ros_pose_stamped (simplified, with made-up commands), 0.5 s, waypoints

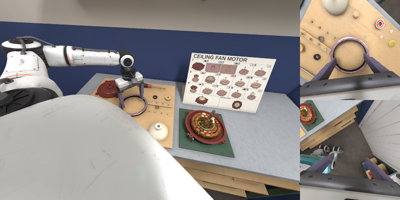R 272 -380 430, 0 0 -100, 0 -100 0, 128. L 339 468 56, 0 0 -100, -99 11 0, 110. Base. Head 49 46. Camera 122 61 528, 45 53 -72, 76 -65 0
right_pose: {position: {x: 0.2720, y: -0.3795, z: 0.4298}, orientation: {x: -1.000, y: 0.000, z: 0.000, w: 0.000}}
right_gripper: {position: 0.1280}
left_pose: {position: {x: 0.3392, y: 0.4682, z: 0.0557}, orientation: {x: -0.666, y: 0.746, z: 0.002, w: 0.001}}
left_gripper: {position: 0.1103}
base: {forward: 0.0000, left: 0.0000, turn_left: 0.000}
head: {pan: 0.860, tilt: 0.801}

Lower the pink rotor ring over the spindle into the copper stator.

right_pose: {position: {x: 0.2723, y: -0.3797, z: 0.4305}, orientation: {x: -1.000, y: 0.000, z: 0.000, w: 0.000}}
left_pose: {position: {x: 0.3389, y: 0.4677, z: 0.0397}, orientation: {x: -0.665, y: 0.747, z: 0.002, w: 0.002}}
left_gripper: {position: 0.1280}
base: {forward: 0.0000, left: 0.0001, turn_left: 0.000}
head: {pan: 0.858, tilt: 0.801}
